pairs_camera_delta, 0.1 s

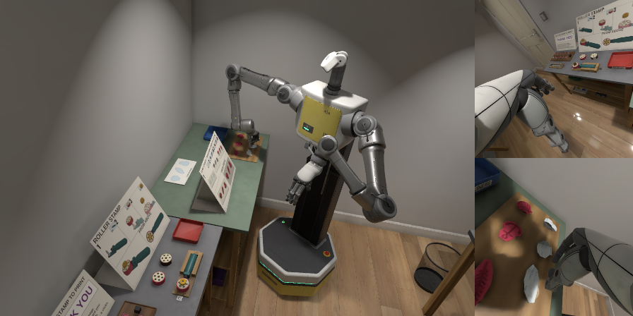R 104 -89 2251, 6 86 51, 40 -49 77, 4, tips 17 36 122, 19 66 124, 7 47 80, -11 43 71. L 256 147 1360, -7 82 57, 72 -36 60, 104, tips 9 10 133, 25 -112 135, 6 -113 135, -11 -113 131. Base. Camera 1273, 8 -82 -57

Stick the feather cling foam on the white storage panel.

R: position x=-2 y=+13 z=+9 rotation rx=+0.1 ry=-0.1 rz=+0.1 grip=+1 thumb thumb_x=+0 thumb_y=-1 thumb_z=+0 index index_x=-1 index_y=+0 index_z=+0 middle middle_x=+0 middle_y=+0 middle_z=+0 ring ring_x=+1 ring_y=+0 ring_z=+0 | L: position x=+0 y=+0 z=+0 | base forward=+0 left=+0 turn_left=+0.0
